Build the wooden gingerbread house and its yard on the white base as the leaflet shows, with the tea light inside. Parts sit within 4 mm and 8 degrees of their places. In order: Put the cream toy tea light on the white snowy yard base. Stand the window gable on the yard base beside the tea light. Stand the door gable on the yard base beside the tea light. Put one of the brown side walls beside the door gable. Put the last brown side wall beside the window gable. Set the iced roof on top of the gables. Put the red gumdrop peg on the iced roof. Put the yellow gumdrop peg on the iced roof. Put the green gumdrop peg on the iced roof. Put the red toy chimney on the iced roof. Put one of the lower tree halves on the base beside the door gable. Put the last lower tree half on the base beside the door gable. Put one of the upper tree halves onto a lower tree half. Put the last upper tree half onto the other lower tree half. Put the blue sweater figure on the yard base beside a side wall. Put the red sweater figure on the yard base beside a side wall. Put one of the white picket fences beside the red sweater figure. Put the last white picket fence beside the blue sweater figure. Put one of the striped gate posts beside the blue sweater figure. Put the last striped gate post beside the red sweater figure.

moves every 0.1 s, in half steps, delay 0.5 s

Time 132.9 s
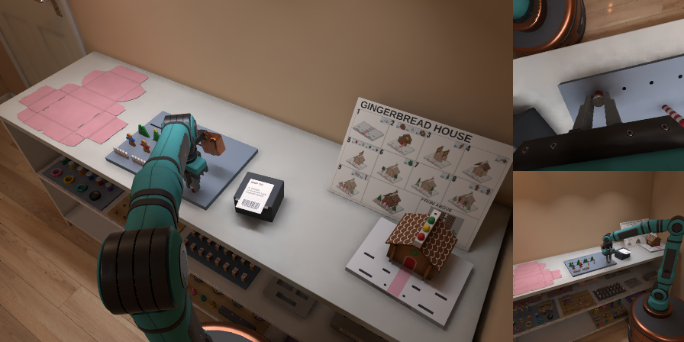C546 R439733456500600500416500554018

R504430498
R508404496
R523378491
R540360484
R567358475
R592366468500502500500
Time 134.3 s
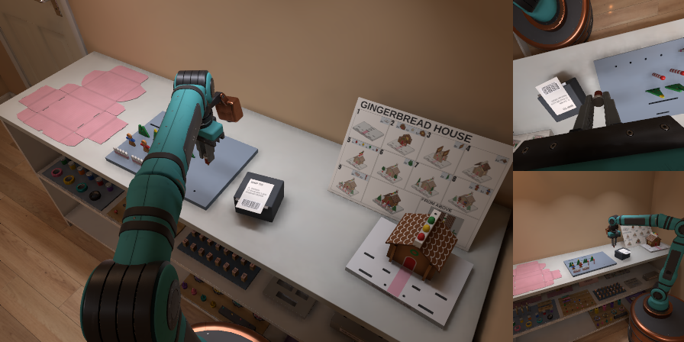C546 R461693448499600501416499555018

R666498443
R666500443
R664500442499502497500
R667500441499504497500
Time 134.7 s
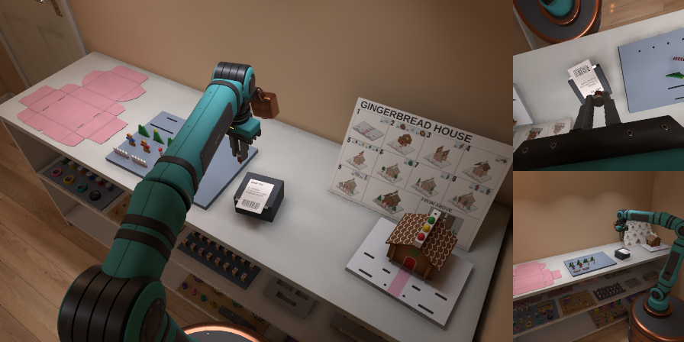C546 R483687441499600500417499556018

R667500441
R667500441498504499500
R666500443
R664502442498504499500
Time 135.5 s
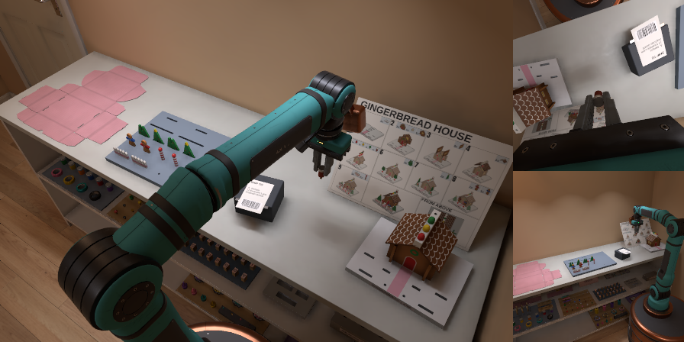C546 R539686422499600501419499559018

R659508443
R649510446
R627514455
R600516466
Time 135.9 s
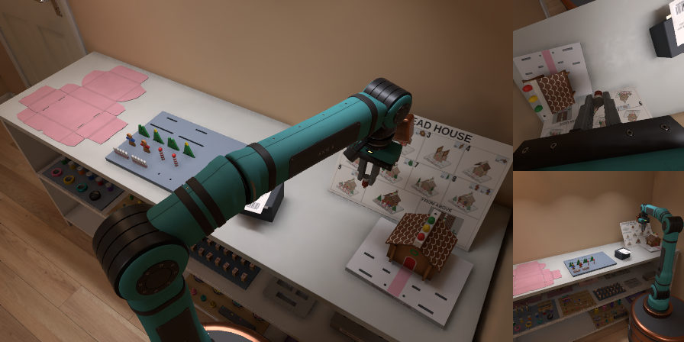C546 R562686415499600501420499561018

R563524478
R533528486
R512522493
R502512497
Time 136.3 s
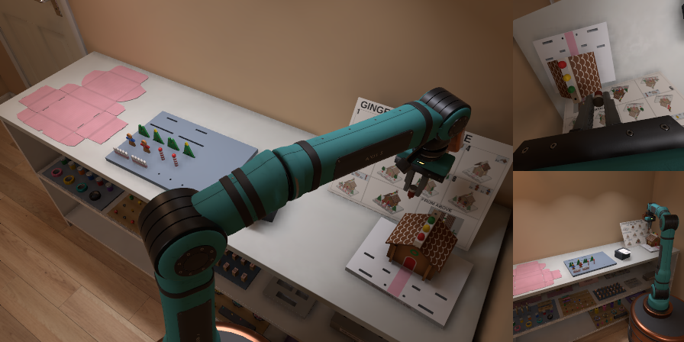C546 R590688405499600501422499562018

hold
hold
hold
hold
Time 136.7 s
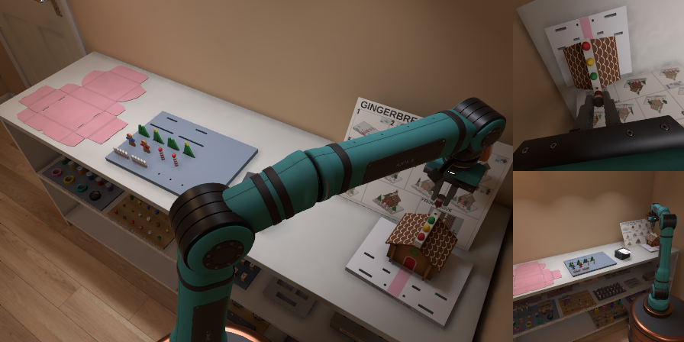C546 R601692401500600501421500562018

hold
hold
R496496499
hold
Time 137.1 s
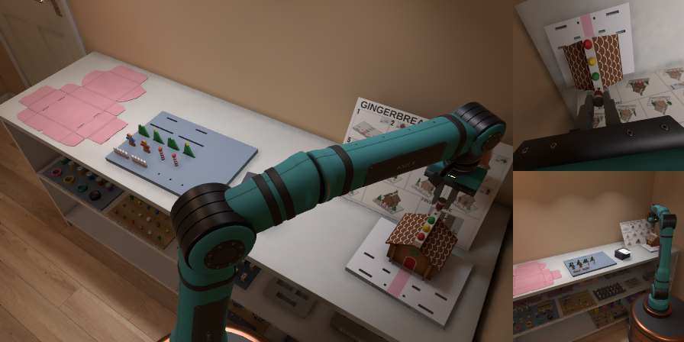C546 R601693401500600501421500562018

hold
R497500498
R497504498
R497510498
R497512498
R498512499
R498510499
R498510499
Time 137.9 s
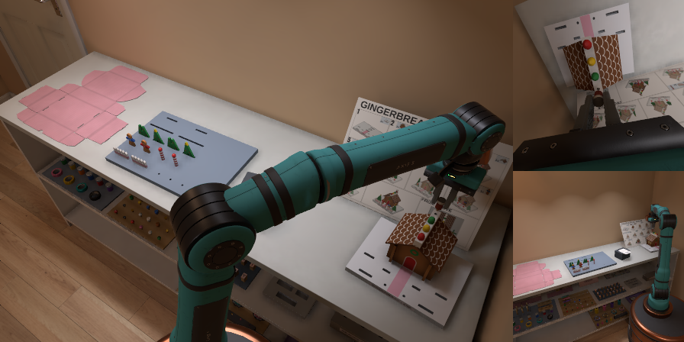C546 R601693401500600501421500562018

R497512498
R497512498
R497512498
R498510499
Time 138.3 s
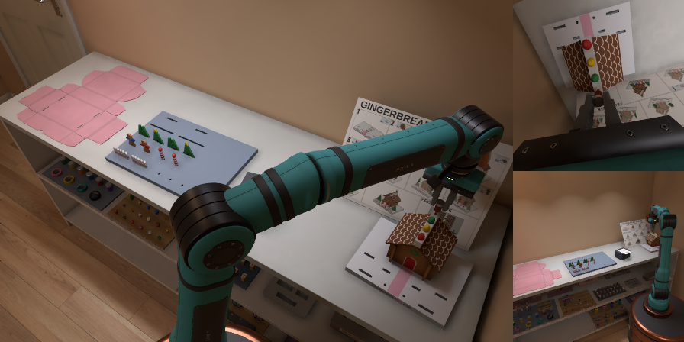C546 R601695401500600501421500562018

R497510501
R497508501
hold
R498496499
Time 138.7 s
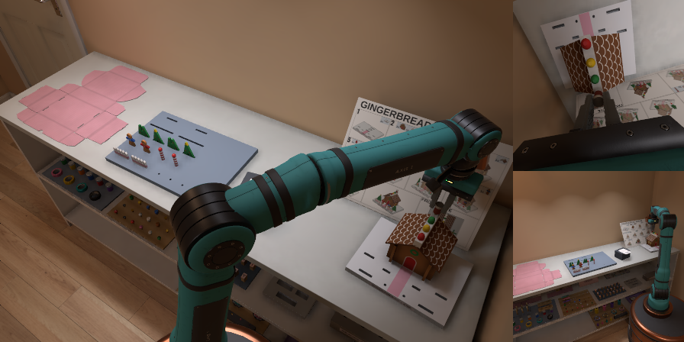C546 R601697401500600501421500562018

hold
hold
R497498498
hold
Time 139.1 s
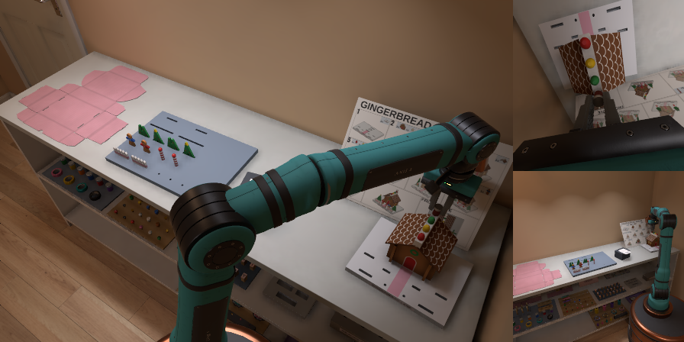C546 R601699401500600501421500562018

hold
hold
R498498499500502500516
hold
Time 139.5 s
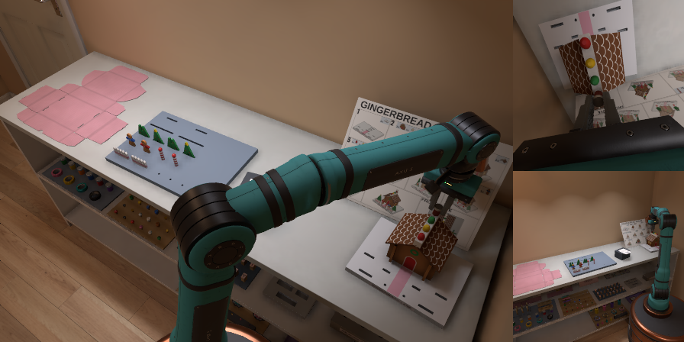C546 R601699401500600501421500562018

hold
R497496498
R497488498
R496470499
R491456503
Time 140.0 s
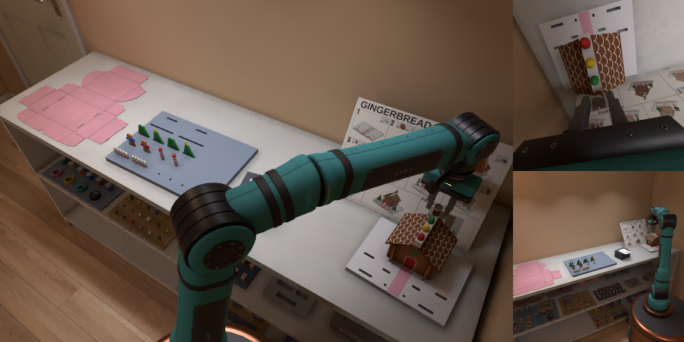C546 R601699401500600501422500562034

R475450512500498500500
R450454524500494500500
R419460542500486500500
R392466557500478500500
R371474570500470500500
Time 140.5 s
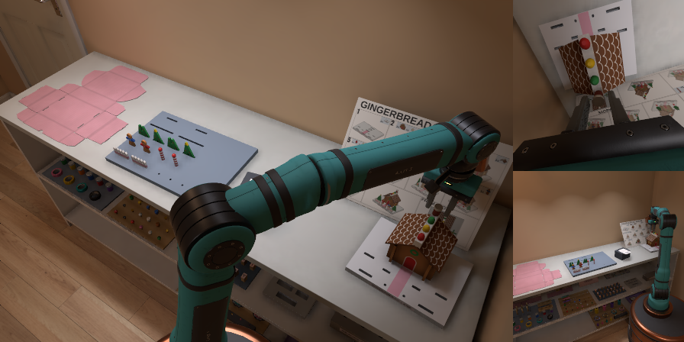C546 R601698401500600501422500563034

R359482577500466500497
R354486580500464500500
R352490581502462501500
R350492580502462501500
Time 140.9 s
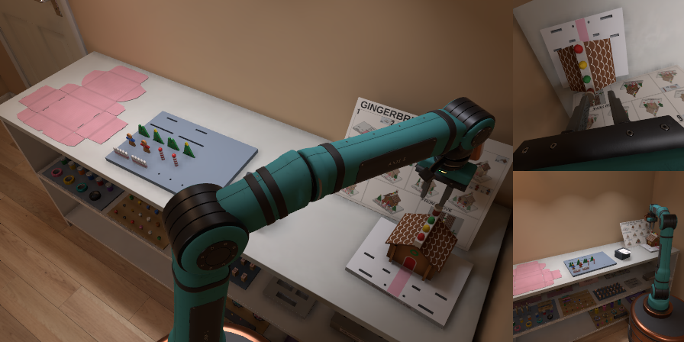C546 R593690406500600500419500559034

R350496580502460501500
R350496580502460501500
R352498581502462501497
R352498581502462501497
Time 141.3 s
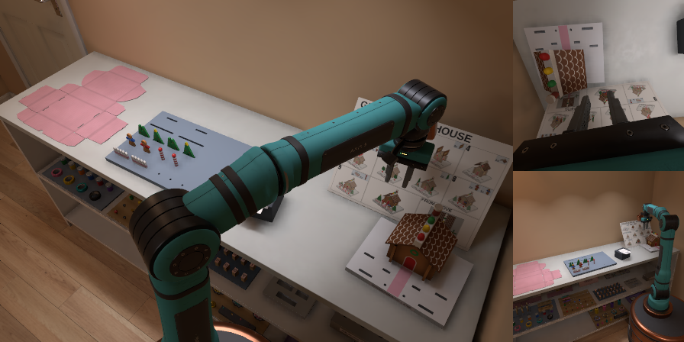C546 R571687418501600500410501543031

R352498581502462501500
R352498581501460503500
R352498581501460503496
R350500583501460503500
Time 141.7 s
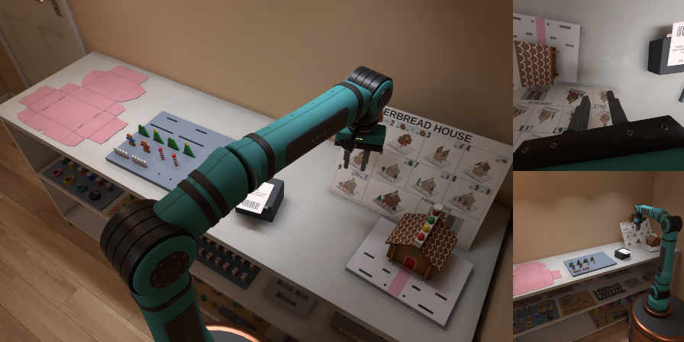C546 R547687431501600500403501523031

R350498583502462501500
R352498581502462501500
R352498581502462501500
R352500581501462503500
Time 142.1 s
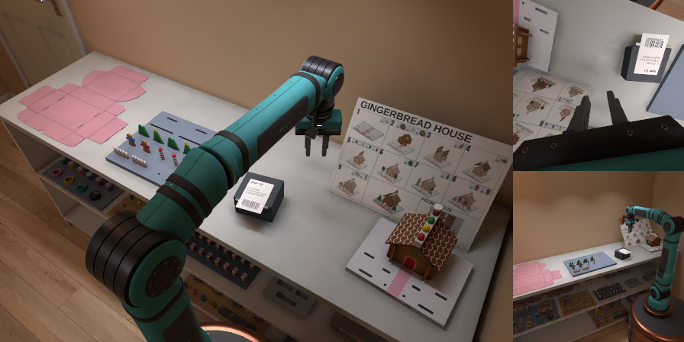C546 R527687443501600500400501504031

R350500583501460503500
R352500584501460503500
R353498582501460503500
R352500581501462503500
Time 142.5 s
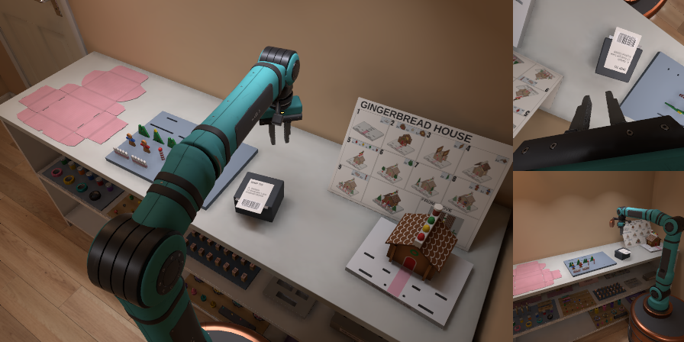C546 R504687456501600500402501482027

R352502581502462501500
R352508581502462501500
R353516582502460501500
R356528581501460503500
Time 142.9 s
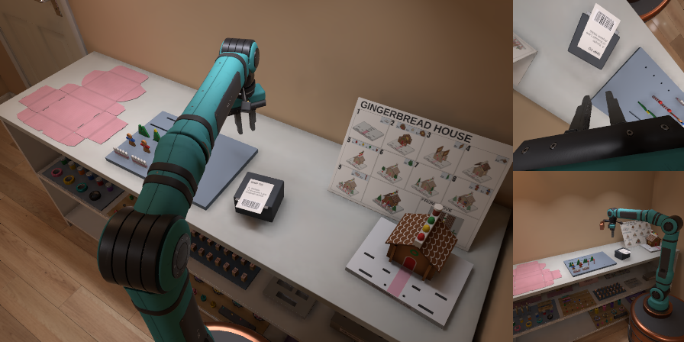C546 R477687471501600500409501459027

R357540580501460503500
R362554576499462502500
R371572570499464502500
R387592564502466501500
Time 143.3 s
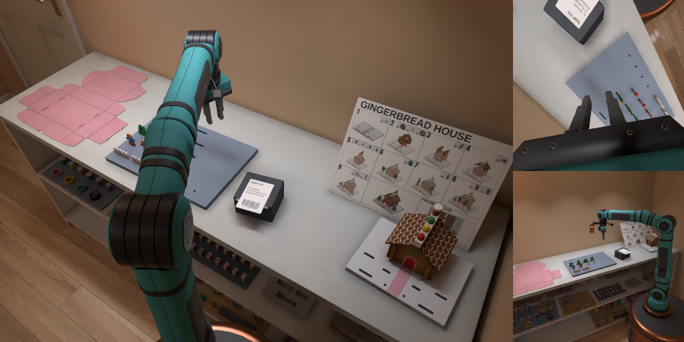C546 R454688484501600500420501441027

R408608551502472501500
R434618537502482501500
R457614524
R478596512
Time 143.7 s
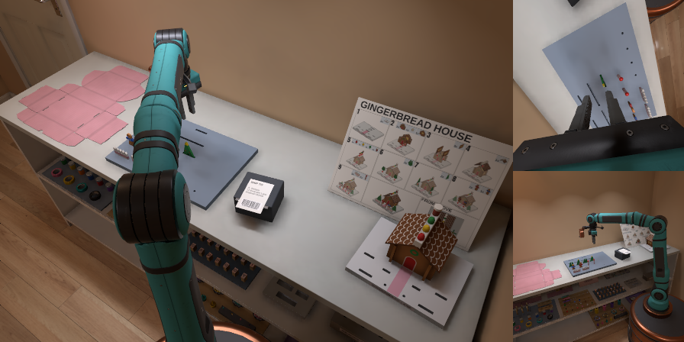C546 R431694497501600500434500424027

R489568505
R497538501
hold
hold
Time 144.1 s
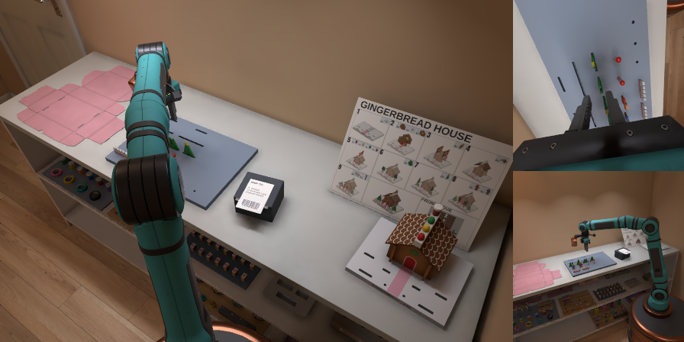C546 R418709505501600500446500416027

hold
hold
hold
hold
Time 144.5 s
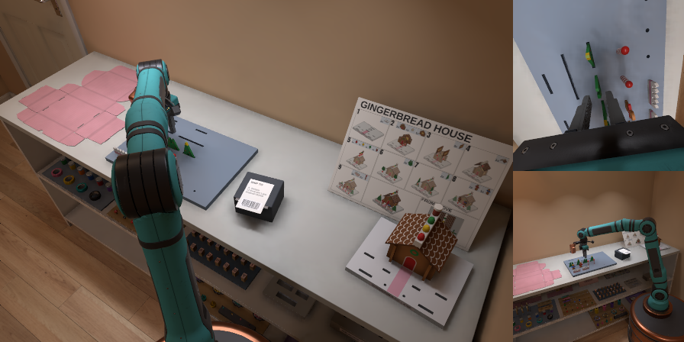C546 R415722507501600500447500415027

R504496498
R505496496
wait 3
R501514498
R501530498
R501542498
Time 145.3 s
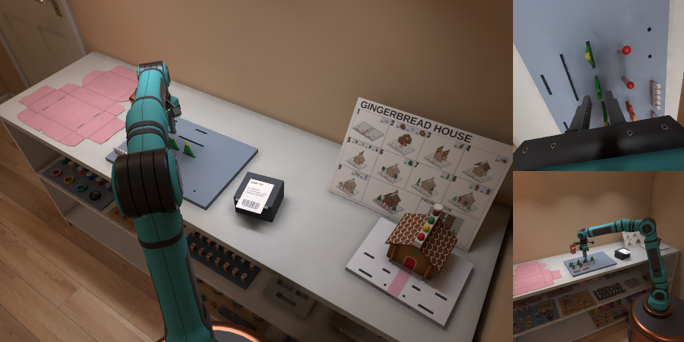C546 R415723507500600500447500416027

R501540498
R499526497
hold
R501502498
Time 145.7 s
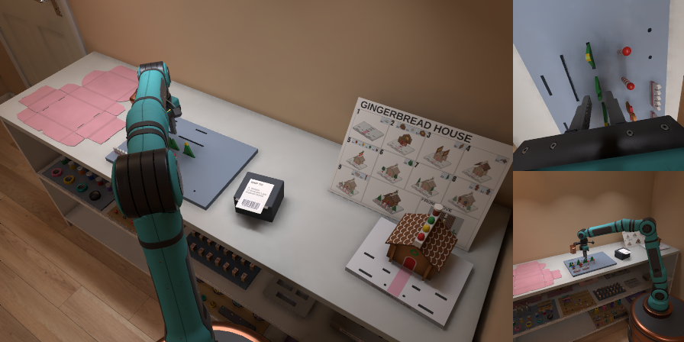C546 R415725506500600500447500416027

R501498498500500500473
hold
R501498498
hold
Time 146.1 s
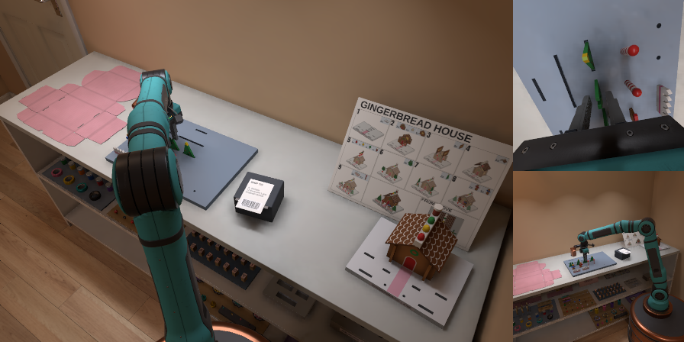C546 R415730507500600500446500416027

hold
hold
R501482498
R502462497
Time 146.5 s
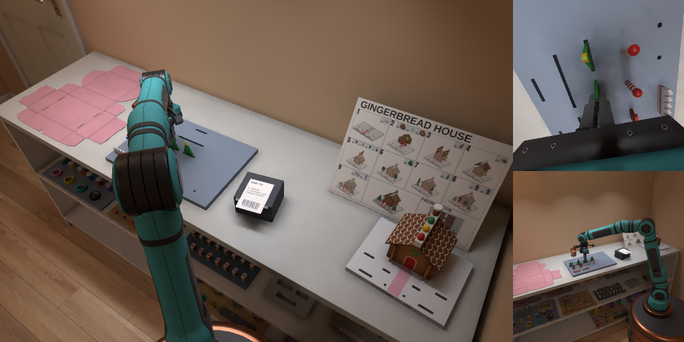C546 R415730507501600500447500416005

R505434489
R512414479
R527404453
R545402426
R565414397500502500500
R582428379
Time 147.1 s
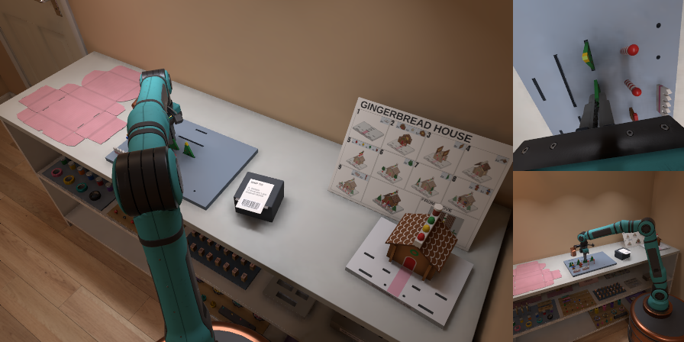C546 R415729507500600500447500416005

R593448372500504500500
R605462373
R613474376498504499500
R620480378
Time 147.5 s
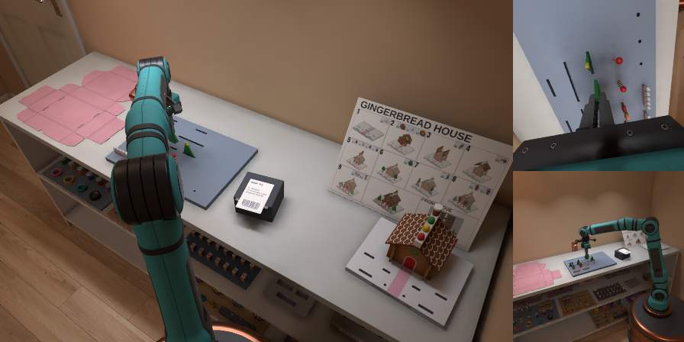C546 R419713499500600500446500416005

R625486382
R629492387498502499500
R635496393498504499500
R639498398
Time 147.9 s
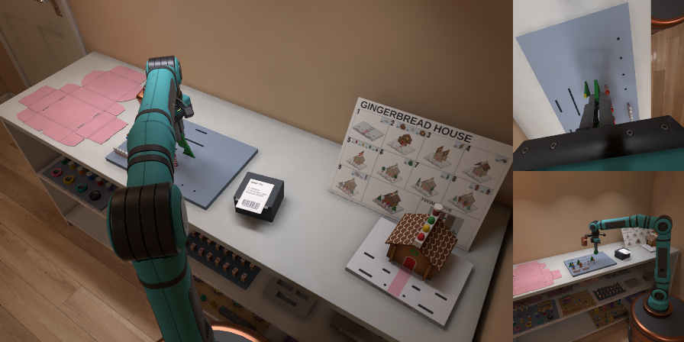C546 R432705482500600501445501416005

R641498402
R643498406499502497500
R645498410499504497500
R647500414
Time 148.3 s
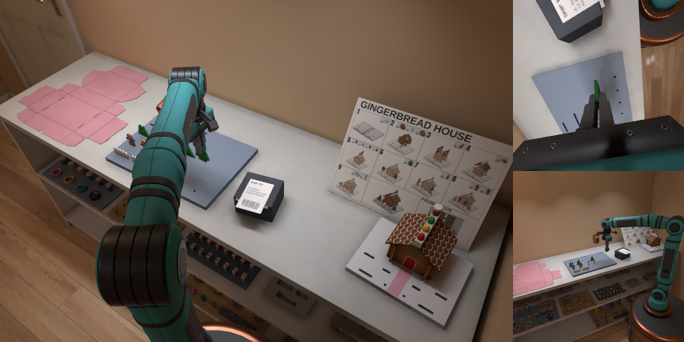C546 R454703461500600500444500417005

R650500417
R650498417499502497500
R651498419499504497500
R651500419
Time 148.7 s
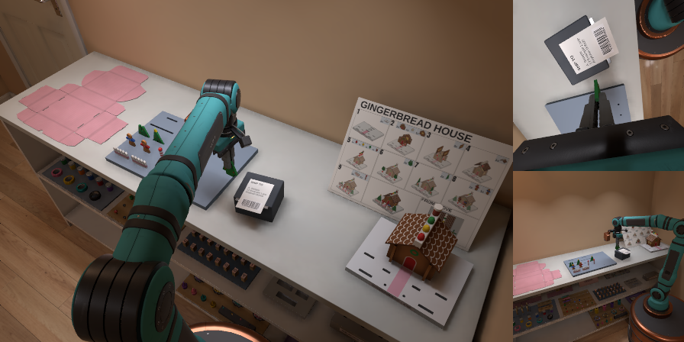C546 R476703445500600500443500418005

R653502420
R652504417497502498500
R652508417497504498500
R651512416
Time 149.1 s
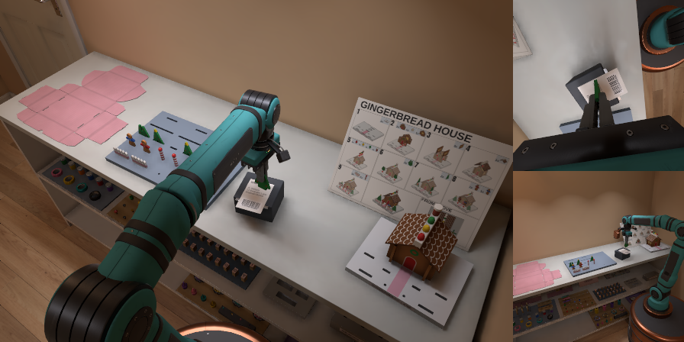C546 R499703432500600501441500419005

R649518415
R646526412499502497500
R637540414499504497500
R625556418
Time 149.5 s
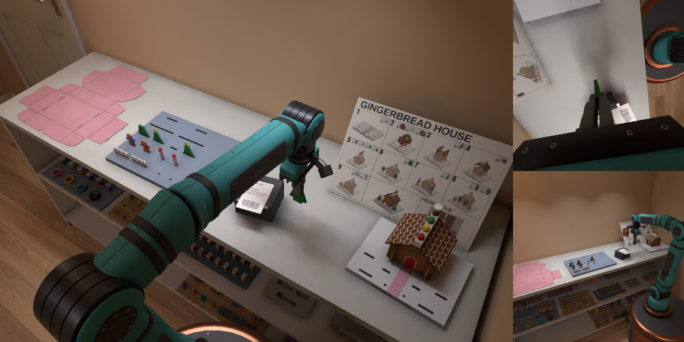C546 R523703419500600501440500420005

R599572432
R573580448
R543574469
R520560485
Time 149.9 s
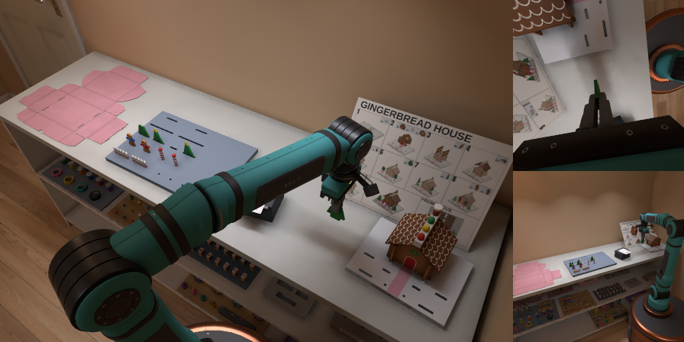C546 R544706407500600500439500421005

R506538494
hold
hold
hold
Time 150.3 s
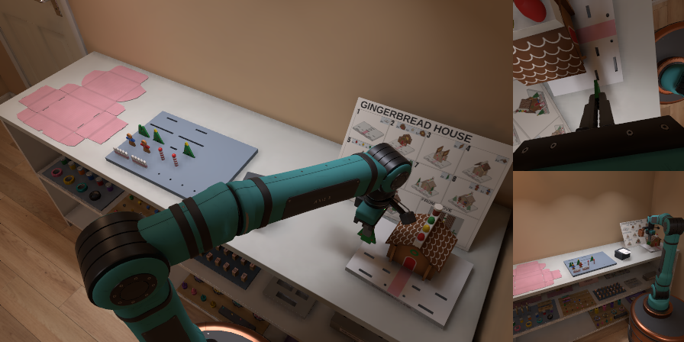C546 R561716396500600500438500422005

hold
hold
hold
R496498499
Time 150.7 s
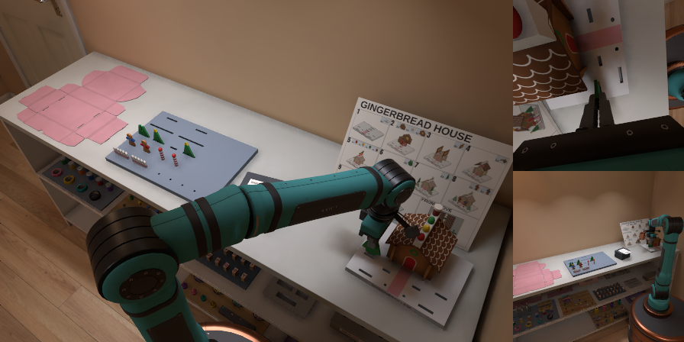C546 R564724394501600500438500422005

hold
hold
R496498499
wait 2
R498500499
R499504497
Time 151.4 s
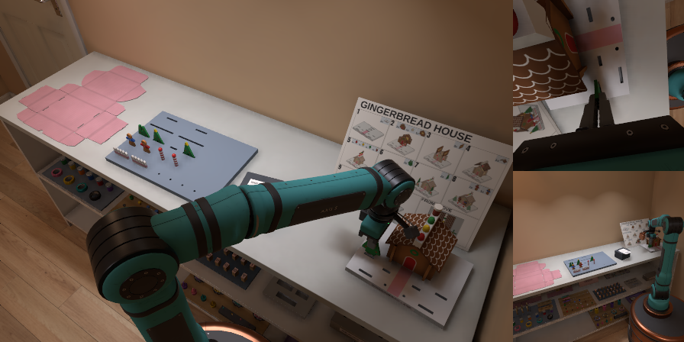C546 R564724394501600500438500422005

R498510496
R498512496
R497512498
R498512499
R498512499
R498512499
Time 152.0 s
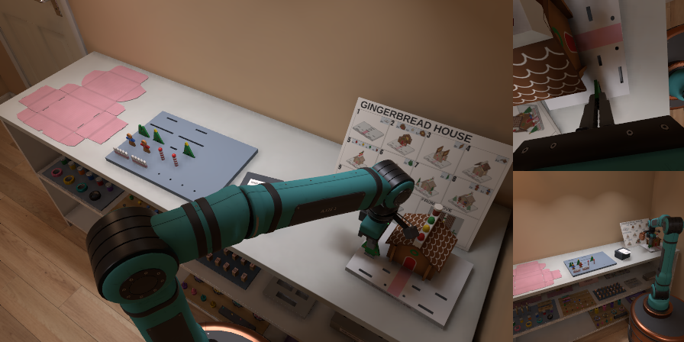C546 R564725394501600500438500422005

R498512499
R498512499
R498512499
R498510499
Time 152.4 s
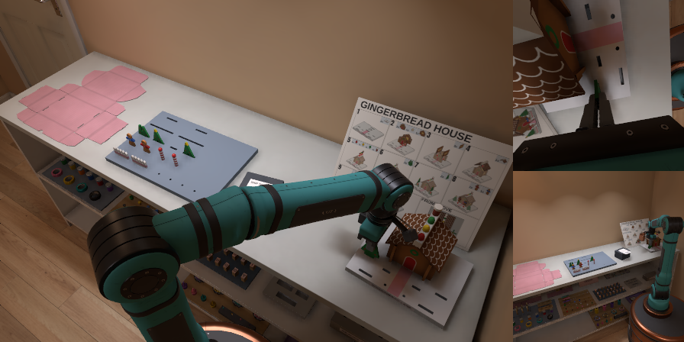C546 R564727394501600500438500422005

hold
R498498499
hold
hold
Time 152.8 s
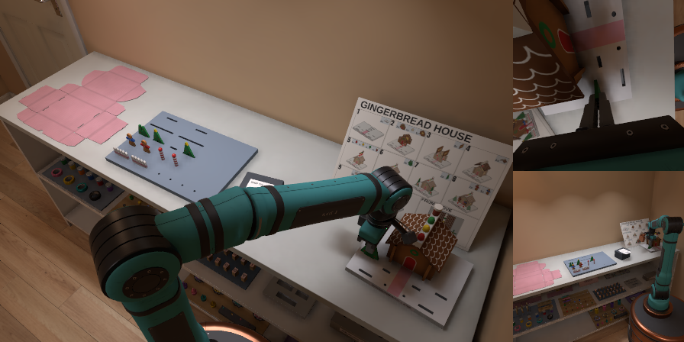C546 R564730394501600500438500422005

hold
hold
hold
R497498498500500500517
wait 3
R497492501
R497472501
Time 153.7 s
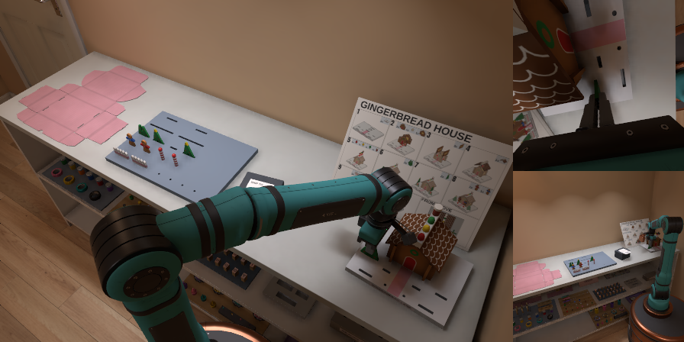C546 R564730394501600500438500422005

R494452501
R484438509500502500500
R466436523500506500500
R435442546500518500500
R404452568502532501500
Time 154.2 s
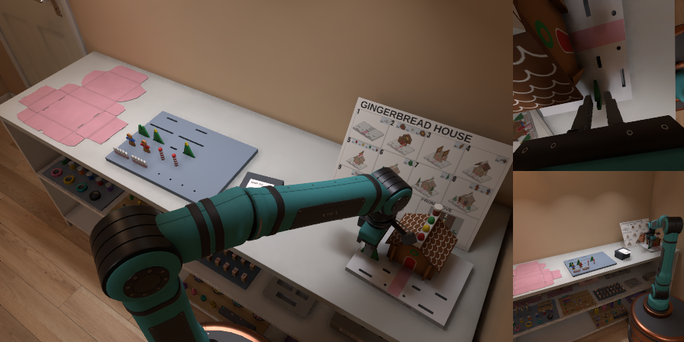C546 R564730394500600500438500422022

R380462585503550502500
R366472595505562503500
R358480600507570504500
R355486600507572504500
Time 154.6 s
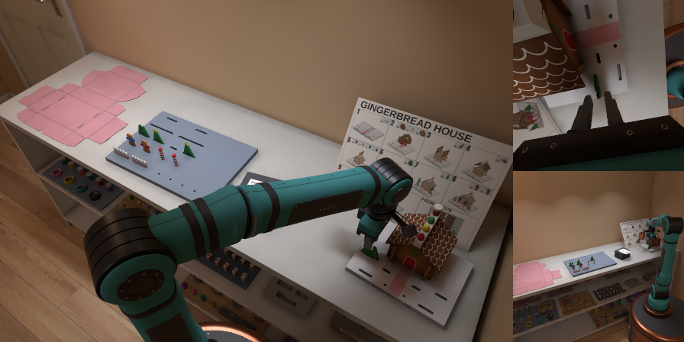C546 R561721396500600500436500423022

R354492602508572503500
R356494603508572503503
R356496603508572503500
R356496603508572503500
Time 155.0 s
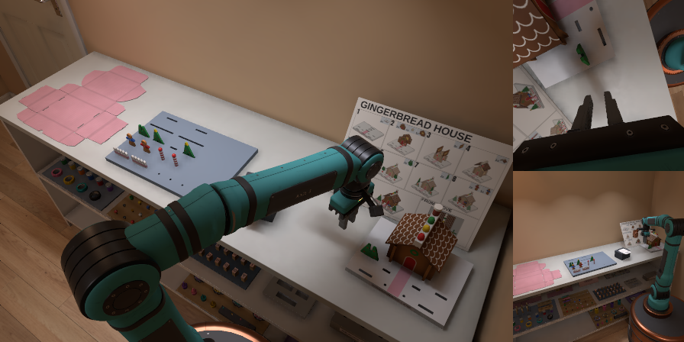C546 R546716408500600500421500439022

R358498604509572501500
R358500604509572501500
R358500604510572499500
R358500604510572499500
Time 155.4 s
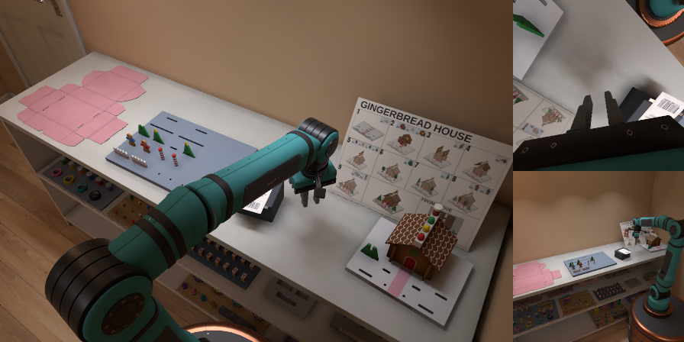C546 R523714424500600503403501474025

R356498603508572498500
R359498603507572500500
R359498603506572499500
R359498603507572497500
